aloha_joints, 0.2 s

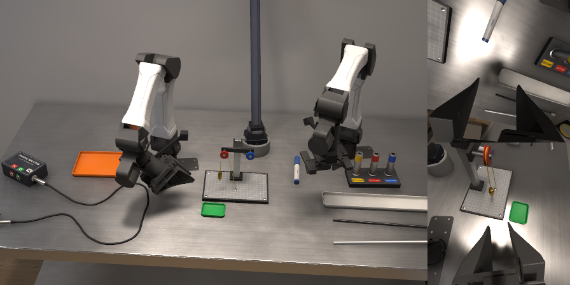R joints -27 -2 133 72 53 42, 235 -246 89, 0 67 -74, 97 17 16, 36. L joints 34 7 100 75 93 35, 267 139 109, 0 6 -100, -1 100 6, 75. Camera 1580 -369 1141, -81 12 -57, 13 99 1
[0.597, 0.128, 1.738, 1.304, 1.618, 0.604, 1.00, -0.463, -0.034, 2.317, 1.249, 0.924, 0.738, 0.48]

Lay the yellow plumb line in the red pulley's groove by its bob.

[0.597, 0.128, 1.738, 1.304, 1.618, 0.604, 1.00, -0.513, 0.015, 2.277, 1.292, 0.938, 0.677, 0.48]
